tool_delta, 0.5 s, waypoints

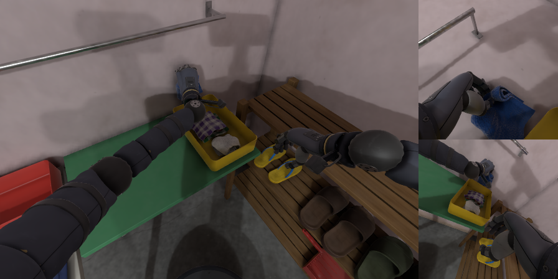R 210 444 308, -13 99 10, -37 -14 92, 33, tips 15 23 124, 21 71 125, 4 71 125, -12 72 122, -28 74 110. L -84 431 686, -26 52 81, 1 84 -54, 6, tips 15 -40 122, 21 -61 125, 4 -61 125, -13 -55 122, -27 -58 109. Base. Head 0 50. Camera 1417, 0 77 64, 100 0 0

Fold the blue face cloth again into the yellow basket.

R500500500500500500499t500500500i500500500m500500500r500501500l500500500 L506519502490497492494t501491497i499508498m500504498r500499500l500500500
